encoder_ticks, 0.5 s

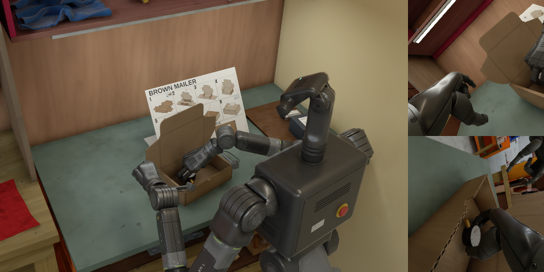R joints 46 17 -54 90 52 -59 -52, 513 35 875, 50 3 -87, -8 100 0, 49, tips 15 13 124, 24 77 125, 6 77 126, -10 42 56, -22 42 51. L joints -1 31 4 134 25 -52 9, 460 255 1005, 62 -8 -78, -76 20 -62, 49, tips 15 -3 125, 15 -91 125, 7 -44 74, -10 -40 65, -21 -39 59. Torso joints 327. Base. Camera -618 865 2097, 63 -50 -59, -60 -80 3
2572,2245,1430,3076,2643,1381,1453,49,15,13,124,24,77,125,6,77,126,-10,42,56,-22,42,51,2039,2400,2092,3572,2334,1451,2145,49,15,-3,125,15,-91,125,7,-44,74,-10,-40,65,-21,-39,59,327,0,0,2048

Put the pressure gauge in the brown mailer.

2572,2248,1431,3077,2645,1381,1451,55,15,10,124,24,81,125,6,80,126,-11,42,57,-21,42,51,2039,2399,2092,3573,2333,1452,2145,49,15,-3,125,15,-91,125,7,-44,73,-10,-40,65,-21,-39,60,327,0,0,2048
